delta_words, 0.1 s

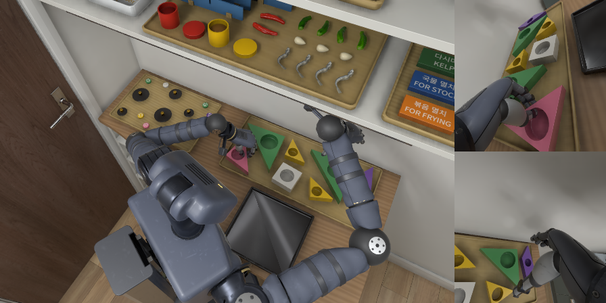R 328 966 597, 0 100 0, 84 0 55, 96, tips 15 -12 123, 21 106 124, 4 106 125, -13 107 122, -28 104 102. L 34 1189 696, 0 100 0, -100 0 -3, 2, tips 15 -38 124, 23 -55 125, 6 -54 126, -10 -40 63, -21 -39 57. Base. Camera 2043, -3 86 51, 100 3 0

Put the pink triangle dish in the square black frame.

R right 0t500500500 L right 0 close 2t502483494i499507497m499510495r500500497l501499498 B500500500
